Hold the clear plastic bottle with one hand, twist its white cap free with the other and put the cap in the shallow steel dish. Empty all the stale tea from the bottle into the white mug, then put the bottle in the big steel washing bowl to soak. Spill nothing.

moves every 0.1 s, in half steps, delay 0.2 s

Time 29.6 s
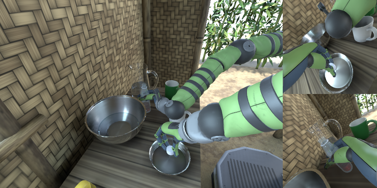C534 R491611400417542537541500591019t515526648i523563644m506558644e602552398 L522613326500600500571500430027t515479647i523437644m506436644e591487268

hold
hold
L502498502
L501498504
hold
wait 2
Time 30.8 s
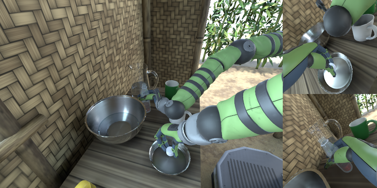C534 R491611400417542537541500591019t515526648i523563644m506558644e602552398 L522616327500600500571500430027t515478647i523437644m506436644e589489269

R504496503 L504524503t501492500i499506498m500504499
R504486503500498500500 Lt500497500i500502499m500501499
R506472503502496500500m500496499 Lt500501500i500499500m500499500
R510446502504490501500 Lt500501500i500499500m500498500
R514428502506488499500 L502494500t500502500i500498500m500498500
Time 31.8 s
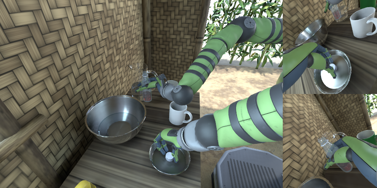C534 R493592400414541529529494595019t514526648i523563644m506558645e601533408 L522620327500600500571500430039t514484647i523431644m506431644e586493268

R532486505519466497500t502511499 L497372483
R536510504521460496500 L490374462e564442483
R538524505523458496500 L484388442e558458471
R538528505523456496500e512474547 L475408423e547478463
R538530505523456496500 L472430414500502500500e535492461
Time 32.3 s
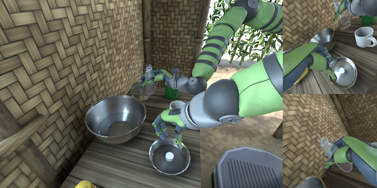C534 R499587400409540511503480598020t515525648i523563644m506557645e604516419 L521594322500600500571500430048t514490646i523428644m506428644e599478267

R537528506523456496500 L478452427
R538528505523456496500 L487470449
R537528506523456496500 L494484475
R535528506523456496500 L498492489
R536528504523456496500
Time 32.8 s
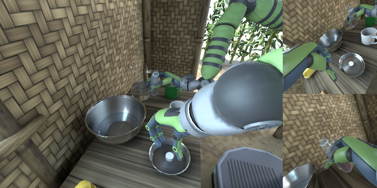C534 R508594399411543486468462587020t515525648i523563644m506557645e607510428 L516581306500600500571500429048t514490646i523428644m506428644e608475260

R536528502523456494500
R536526504523454494500
R536526504523454496500
R534526504523456496500
R534526502523456496500
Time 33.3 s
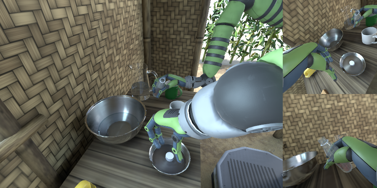C534 R516602399422551464439450561020t515525648i523563644m506557645e610507435 L515581305500600500571500429048t514490646i523428644m506428644e608475259

R531524499525462498500
R527522499528468503500
R519518495533478510500
R516516493538488515500
R512514490539494519500
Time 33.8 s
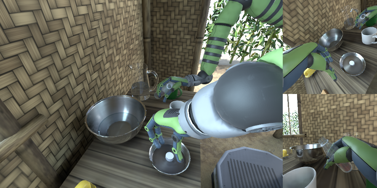C534 R523608398435561454425441528020t515525648i523563644m506557645e612506440 L515581305500600500571500429048t514490646i523428644m506428644e608475259

R508512491537498519500
R505508495530500515500
R505504497520502512500
hold
R502498500504500503500
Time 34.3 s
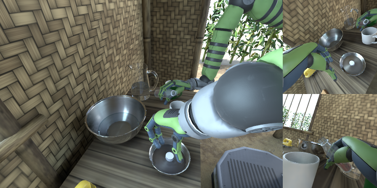C534 R525612397428563469433426506020t515525648i523563644m506557645e609508432 L515581305500600500571500429048t514490646i523428644m506428644e608475259

hold
hold
hold
R504496503509500506500
R504494503518500511500
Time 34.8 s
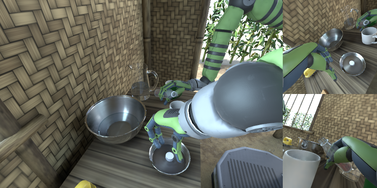C534 R525612397427562471434425504020t515525648i523563644m506557645e608509431 L515581305500600500571500429048t514490646i523428644m506428644e608475259

R504492503530500515500
R502490502535500518500
R501488506539502521500
R499486506539502521500
R499482506539500521500
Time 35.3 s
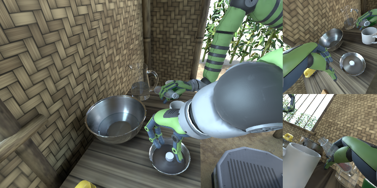C534 R525611398421559483442419489020t515525648i523563644m506557645e608509427 L515581305500600500571500429048t514490646i523428644m506428644e608475259

R499482506539500521500t501517499i498486496m499491496
R501482506535500520500
R501484504531500518500
R501484504526500515500e498504467
R502486500520500512500e499502471
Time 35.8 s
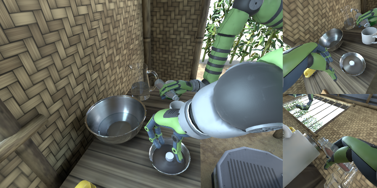C534 R523607400412547499456418464017t515526648i523562643m506555643e607510419 L515581305500600500571500429048t514490646i523428644m506428644e608475259

R502486498518502511500
R504486499519502509500
R504486499519500509500
R504486499519500509500
R505486497520500512500
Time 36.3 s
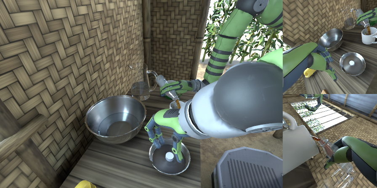C534 R523603401408538507464421450017t515527648i523561643m506555643e606510412 L515581305500600500571500429048t514490646i523428644m506428644e608475259

R505484495522500512500
R507482493524500514500
R507482493526500515500
R507482493524500514500
R506484491520500512500
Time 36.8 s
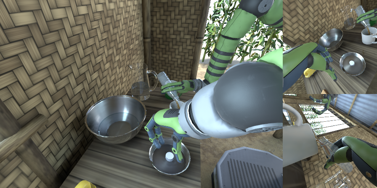C534 R524599400404527513471428437017t515527648i523561643m506555643e607510407 L515581305500600500571500429048t514490646i523428644m506428644e608475259

R507488495517502509500
R505492497511500506500
R504494499506500503500
hold
hold
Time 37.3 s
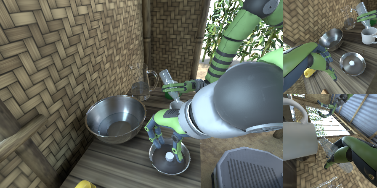C534 R525596398403517516477436427017t515527648i523561643m506555643e607510402 L515581305500600500571500429048t514490646i523428644m506428644e608475259

hold
hold
hold
hold
hold
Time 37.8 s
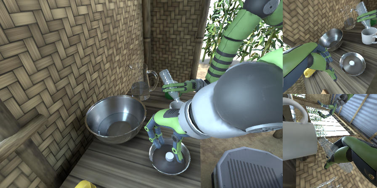C534 R525596398403517516477436427017t515527648i523561643m506555643e607510402 L515581305500600500571500429048t514490646i523428644m506428644e608475259

hold
hold
hold
hold
hold
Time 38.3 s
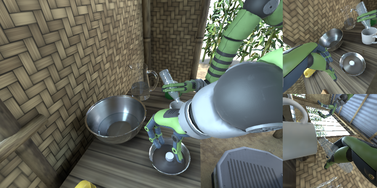C534 R525596398403517516477436427017t515527648i523561643m506555643e607510402 L515581305500600500571500429048t514490646i523428644m506428644e608475259

R500496500497502495500
R498494500492504488500
R494488499481508479500
R490484498475510469500
R484480497468514460500
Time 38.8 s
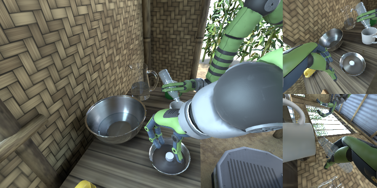C534 R524596398404522517472435429017t515527648i523561643m506555643e608508402 L515581305500600500571500429048t514490646i523428644m506428644e608475259

R481478493465514455500
R469478482463516453500
R454476472463516455500
R431476454465516455500
R413476440465514455500
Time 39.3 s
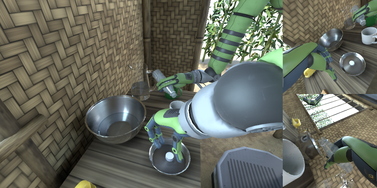C534 R519594396419557517443433452017t515527648i523561643m506555643e615493408 L515581305500600500571500429048t514490646i523428644m506428644e608475259

R401476428465514455500
R397474425465514455500
R398476423467514458500
R399480428470512462500
R410486434473510469500
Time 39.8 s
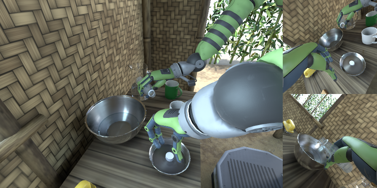C534 R499590380447585505417450478017t515527648i523561643m506555643e617490406 L515581305500600500571500429048t514490646i523428644m506428644e608475259

R421492442478508474500
R432500448481508479500
R445522454485506483500
R459544465488504488500
R479552482493502493500 L504498503
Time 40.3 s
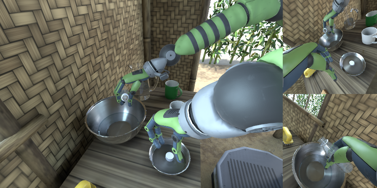C534 R480589365470595491405469493017t515527648i523561643m506555643e611509387 L515581305500600500571500429048t514490646i523428644m506428644e608475259

R493544493
R502524500
R504510501
hold
hold
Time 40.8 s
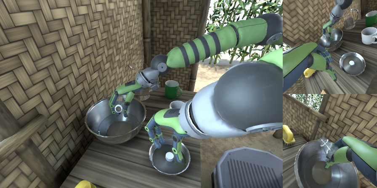C534 R476599361474596487404474496017t515527648i523561643m506555643e607528384 L515581305500600500571500429048t514490646i523428644m506428644e608475259

hold
hold
hold
hold
R504496503
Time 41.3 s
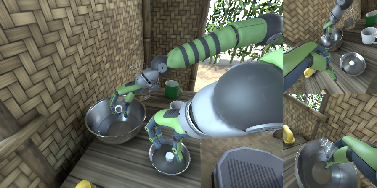C534 R476599361474596487404473496017t515527648i523561643m506555643e606528384 L515581305500600500571500429048t514490646i523428644m506428644e608475259

hold
hold
hold
R504508501
R504522501
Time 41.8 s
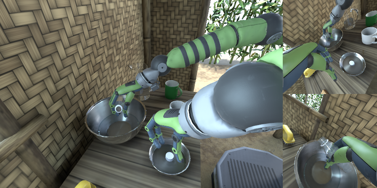C534 R476599361474596487404473496017t515527648i523561643m506555643e607528384 L515581305500600500571500429048t514490646i523428644m506428644e608475259

R504546501
R504562503502500500500
R504572503
R504568503
R504556501
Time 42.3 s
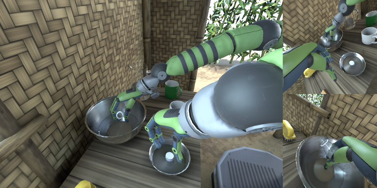C534 R476609361474596488404474495017t515527648i523561643m506555643e606533384 L515581305500600500571500429048t514490646i523428644m506428644e608475259

R506542501
R504526501
R504516503m500494498
R504506503500500500500t501506499i499495498m500501499
Rt500490499i500506500m500511500
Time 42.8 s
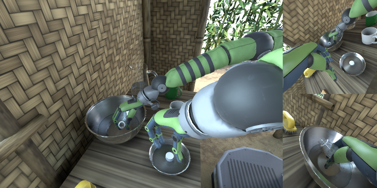C534 R476620361474596488404474495017t515527648i523561643m506555643e605543385 L515581305500600500571500429048t514490646i523428644m506428644e608475259

R504498501t500480498i500514501m500518501
Rt500479498i501515502m500516501
Rt500484498i500512501m500513501
Rt500494499i500504500m500506500
hold
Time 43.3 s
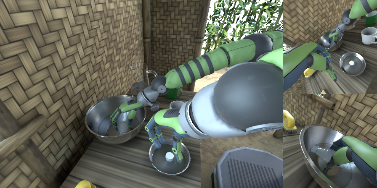C534 R476621361474596488404474495052t515507646i523576644m506573644e605544385 L515581305500600500571500429048t514490646i523428644m506428644e608475259

Ri500498500
Rt500497499
hold
Rt500496499
hold
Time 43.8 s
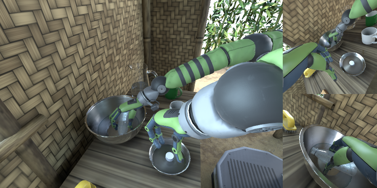C534 R476621361474596488404474495056t515506646i523578644m506577644e605544385 L515581305500600500571500429048t514490646i523428644m506428644e608475259

Rt501496499
Rt501493498i500501500m500503500
R506494503500502502500t501486497i500508500m500508500
R506486503499502506500t501482496i500512500m500509500
R508476503498506512500t500482495i500509499
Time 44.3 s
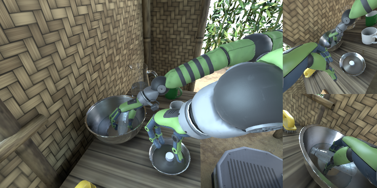C534 R476621361474596488404474495058t515505646i523578644m506579644e605544385 L515581305500600500571500429048t514490646i523428644m506428644e608475259

R508470503497508516500t500484496i500503500
R508464503497510518500t500489496i500499500
R508460503499510518500
R508456503499510520500t500501500
R507454505499510518500t499506502
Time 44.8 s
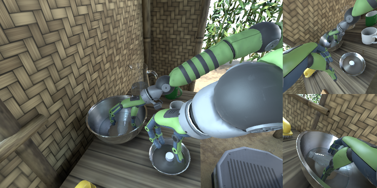C534 R476615361464592488407464501085t516487642i523587644m506586644e606535383 L515581305500600500571500429048t514490646i523428644m506428644e608475259

R509438506498508514500t499507502
R512418502498504510500
R520396503499502506500
R528384505
R537380506t500501500
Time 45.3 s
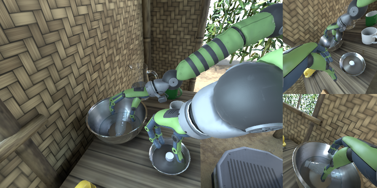C534 R477600362452587490412453507078t515494644i523587644m506586644e609521381 L515581305500600500571500429048t514490646i523428644m506428644e608475259

R543390508
R539412507
R532438505
R520466503
hold
